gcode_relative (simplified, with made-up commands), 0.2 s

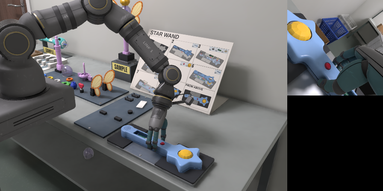R 263 -367 27, -2 -1 -100, -98 -18 2, 33, tips 22 16 104, 19 63 106, 4 60 105. Base. Camera -319 -774 527, 71 56 -43, 62 -78 0

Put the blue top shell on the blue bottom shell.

G91 G1 X0.0 Y0.0 Z0.0 A0.0 B0.0 C0.0 S36.6
M100 (thumb) 0.0 -2.3 0.1
M100 (index) 0.0 1.6 0.2
M100 (middle) 0.0 2.6 0.1
